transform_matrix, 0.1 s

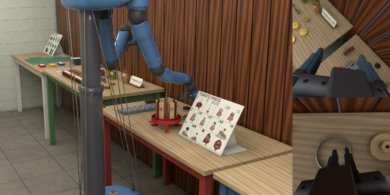R 638 -76 873, 49 9 -87, 17 -99 0, 20. L 462 511 1196, 52 41 -74, 62 -79 0, 94. Base. Camera -1165 -2393 1673, 50 83 -25, 86 -51 0
right matrix: 0.852 0.172 0.494 0.638 0.149 -0.985 0.087 -0.076 0.501 -0.001 -0.865 0.873; gripper: 0.020
left matrix: 0.588 0.616 0.525 0.462 0.456 -0.788 0.414 0.511 0.668 -0.004 -0.744 1.196; gripper: 0.094
base: 0.000 0.000 0.000

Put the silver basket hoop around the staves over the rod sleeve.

right matrix: 0.852 0.172 0.495 0.637 0.149 -0.985 0.086 -0.075 0.502 0.001 -0.865 0.874
left matrix: 0.587 0.615 0.526 0.460 0.456 -0.788 0.413 0.512 0.669 -0.002 -0.744 1.196
base: 0.013 -0.025 -0.027
